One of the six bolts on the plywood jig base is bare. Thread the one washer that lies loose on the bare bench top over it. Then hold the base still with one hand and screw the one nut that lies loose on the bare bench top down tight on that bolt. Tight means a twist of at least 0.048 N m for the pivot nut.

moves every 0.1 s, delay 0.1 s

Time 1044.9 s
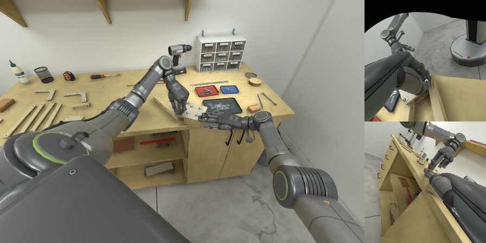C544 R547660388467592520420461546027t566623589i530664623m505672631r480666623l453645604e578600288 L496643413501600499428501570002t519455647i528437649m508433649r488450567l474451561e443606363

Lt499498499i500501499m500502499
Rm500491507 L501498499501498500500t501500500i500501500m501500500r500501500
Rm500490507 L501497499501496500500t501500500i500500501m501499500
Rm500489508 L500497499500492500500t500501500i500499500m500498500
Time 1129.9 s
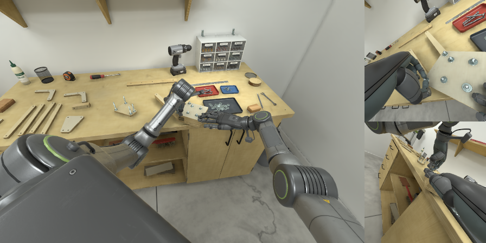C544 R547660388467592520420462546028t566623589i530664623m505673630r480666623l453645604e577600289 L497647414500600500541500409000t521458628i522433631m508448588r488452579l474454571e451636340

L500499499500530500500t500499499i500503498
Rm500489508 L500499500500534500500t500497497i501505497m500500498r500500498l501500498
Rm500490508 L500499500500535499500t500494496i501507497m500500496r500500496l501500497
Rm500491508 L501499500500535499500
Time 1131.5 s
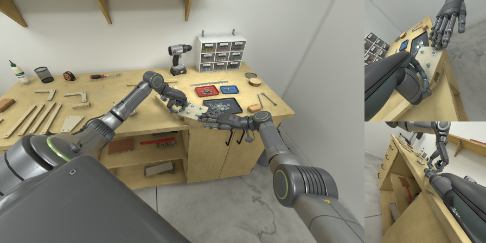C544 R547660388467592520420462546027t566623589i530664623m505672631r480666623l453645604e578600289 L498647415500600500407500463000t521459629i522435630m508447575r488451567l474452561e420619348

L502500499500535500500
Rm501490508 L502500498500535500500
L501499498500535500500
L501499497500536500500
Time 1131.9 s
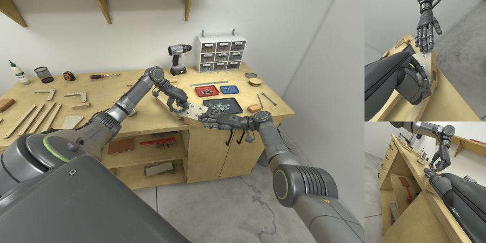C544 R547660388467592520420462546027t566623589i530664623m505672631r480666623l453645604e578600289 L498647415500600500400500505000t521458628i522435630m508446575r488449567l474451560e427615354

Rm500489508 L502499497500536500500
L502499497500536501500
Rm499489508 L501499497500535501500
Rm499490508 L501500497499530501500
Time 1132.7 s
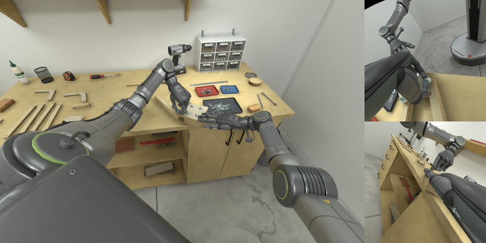C544 R547660388467592520420461546027t566623589i530664623m505672631r480666623l453645604e577600288 L499647414500600500430501571000t521458628i522435630m508446575r488449567l474451560e447607363

Rm499492507 L499499498500500500500t500495497i501504498
Lm500501501l501501501
Rm500492507 Lt500494497i501505498
Rm500490508 Li501505497
Lt500497498i500503498m500500499
Rm501489508 Lt501500500i501500500l500499500
L500499499500499500500t500501500i500499500
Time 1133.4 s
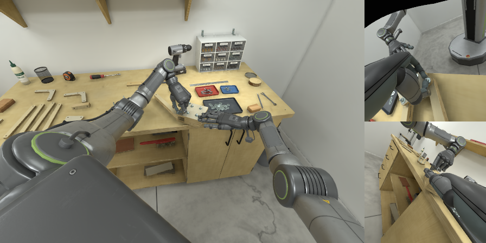C544 R547660388467592520420461546027t566623589i530664623m505672631r480666623l453645604e577600288 L499647414500600500431501572000t520458628i522434630m508447575r488449567l474451561e448606363

L500499499500498500500
Rm500489508 L500499499500496500500t500502500i500498500
L500498499501494500500t500502500i500498500
Rm500490508 L500498499501488500500t500505500i499495500m500500501l500501500
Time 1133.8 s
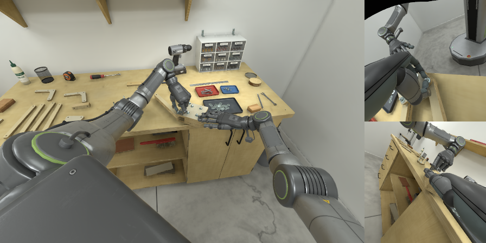C544 R547660388467592520420461546027t566623589i530664623m505671631r480666623l453645604e577600288 L499647414500600499429501570002t520459628i522433630m508447574r488449567l474450561e448607363

L500497499500479500500t500508501i498491500m500501507r500500504l500501502
Rm500491507 L499497500500468500500t500507500i499491500m500500508r500503507l501503504
L499498500500458500500t500503500m500500507r500502504l501502507
Rm500490508 L498498500500452499500i500498499m500500507r500503505l501501504
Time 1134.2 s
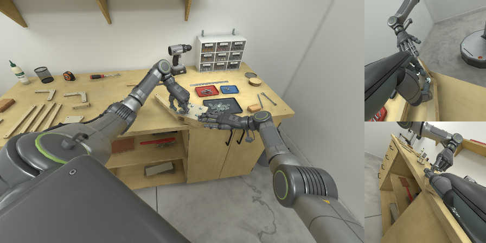C544 R547660388467592520420461546027t566623589i530664623m505672631r480666623l453645604e577600288 L498647415499600500409499542014t520467628i521423630m508447582r488451572l474453565e437611359

L498498499501451499500r500502504
Rm500489508 L499498499501452499500m499501504l500500502
L499499499501453499500r500500502
L499499499501454499500m500500501r500499502l500500502
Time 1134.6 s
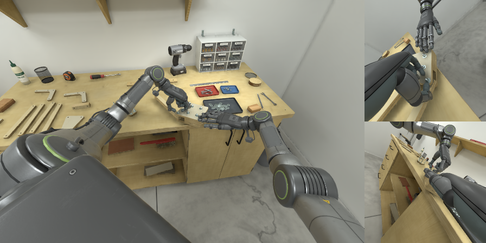C544 R547660388467592520420461546027t566623589i530664623m505672631r480666623l453645604e578600288 L498647415499600500400499492014t520467628i521422629m507448588r488453576l474453568e426615354

L499499498501455499500l501500502
Rm501490508 L499498498501455499500r500499502
Rm501491507 L499499498501455499500r500500501
L499499498501454499500l500501501
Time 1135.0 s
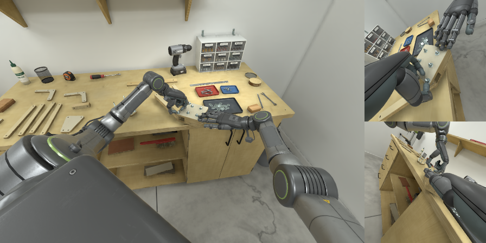C544 R547660388467592520420461546027t566623589i530664623m505672631r480666623l453645604e578600289 L497647415500600500419499441014t520467628i521422629m508448588r488452579l475453570e419620347

Rm501491507 L500499498501450500500
L499499498500446500500
Rm501492507 L500499497500443501500
L500500497500440501500
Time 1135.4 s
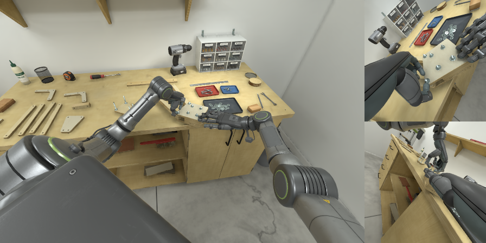C544 R547660388467592520420462546027t566623589i530664623m505672631r480666623l453645604e578600289 L497647415501600500467500406014t520467628i521422629m508448588r488452579l474454571e425628342

L500500496500445501500
Rm501490508 L500500496500453501500
L500500496500469502500
Rm500489508 L500501497500483502500
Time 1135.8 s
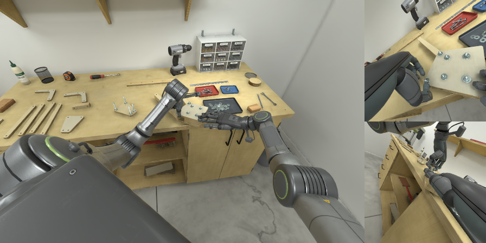C544 R547660388467592520420462546027t566623589i530664623m505673631r480666623l453645604e577600289 L496647414502600500529500404014t520467628i521422629m508448588r488452579l474454571e444635340

L501500498
Rm499489508
Rm499489508
hold
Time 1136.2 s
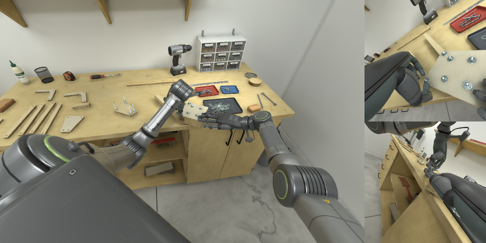C544 R547660388467592520420462546027t566623589i530664623m505672631r480666623l453645604e577600289 L497647414500600500538500407014t520467628i521422629m508448588r488452579l474454571e450636339

Rm500490508
Rm500491508 L500500499500498500500
Rm501491507 L500500499500497500500
Rm501490508 L500500499500497500500
hold
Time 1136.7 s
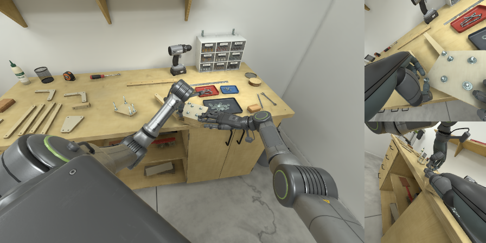C544 R547660388467592520420462546027t566623589i530664623m505672631r480666623l453645604e577600289 L497648414500600500539500408014t520467628i521422629m508448588r488452579l474454571e451636339

Rm501489508
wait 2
Lt500497499i500502500
Lt500495499i500505500
Lt500495500
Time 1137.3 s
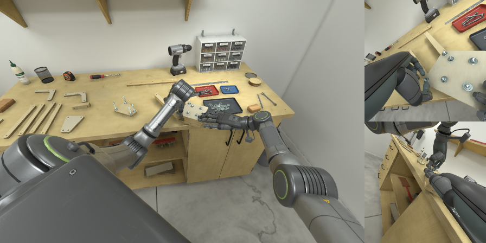C544 R547660388467592520420462546027t566623589i530664623m505672631r480666623l453645604e577600289 L497648414500600500541500409012t520465628i521423629m508448588r488452579l474454571e451636339

Rm500490508 Li500505500
Li500505500
Rm500491508 Lt500499500i500505500
Lt500498500i500505500
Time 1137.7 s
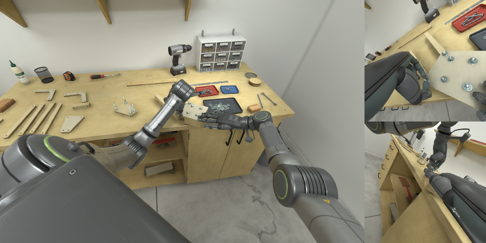C544 R547660388467592520420462546027t566623589i530664623m505672631r480666623l453645604e577600289 L497648414500600500541500409004t520461628i521430630m508448588r488452579l474454571e451636339

Rm500489508 Lt500497500i500505500
Rm500491507 Lt500496500i500505500
Lt500496500i500501500
Rm500490507 Lt500495500
